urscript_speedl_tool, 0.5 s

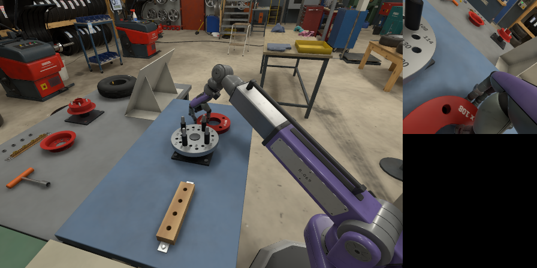R -11 472 757, 11 99 -2, -98 11 19, 35, tips 15 16 122, 22 65 123, 4 65 123, -8 28 66, -17 30 57. Camera 492, -1 59 81, 100 1 0

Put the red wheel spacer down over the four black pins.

speedl(in_tool([0.014, -0.012, -0.135, 0.00, 0.00, -0.02]), a=5)
rq_move(200)
set_thumb([0.000, 0.000, 0.000])
set_index([0.000, 0.000, 0.000])
set_middle([0.000, 0.000, 0.000])
set_ring([0.000, 0.000, -0.004])
set_little([0.000, 0.000, 0.000])
